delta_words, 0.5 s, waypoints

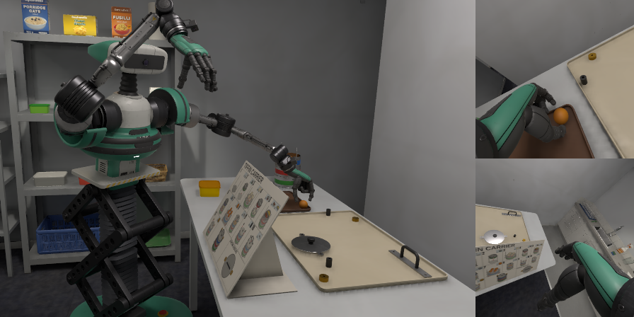R -111 37 1091, 0 100 0, 82 0 -57, 96, tips 15 -12 123, 21 106 124, 4 106 125, -13 107 122, -28 104 102. L 298 515 1605, 5 99 -16, -95 -1 -31, 31, tips 15 -15 125, 15 -79 126, 7 -43 74, -10 -40 66, -21 -39 59. Base. Camera 1312, 1 21 98, 100 -3 0

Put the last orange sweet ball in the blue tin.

R up 1 L left 1 down 17 near 1 tipaway 0 close 26t500489500i500512500m500500500r500500499l500500500 B500500500
